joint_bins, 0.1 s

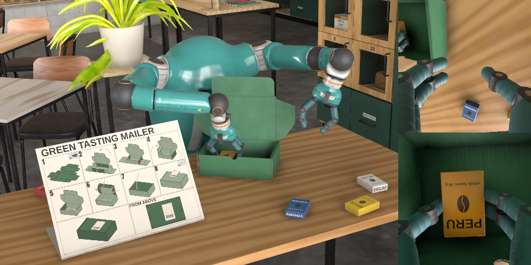R joints 106 66 -78 109 114 -76 13, 425 -111 831, -30 26 -92, 65 76 0, 49, tips 0 -35 145, 12 31 146, -12 31 146. L joints 118 40 -62 43 105 -107 -96, 621 108 957, -24 -26 -94, 60 72 -35, 44, tips 0 31 146, 12 -30 147, -12 -30 147. Torso joints 373. Base. Camera 2121 -964 1608, -86 38 -34, 42 90 -5

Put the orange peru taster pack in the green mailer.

125 126 127 126 125 130 127 70 128 128 128 128 128 128 128 128 128 128 128 128 127 128 128 127 90 128 128 128 128 128 128 128 128 128 128 128 128 128
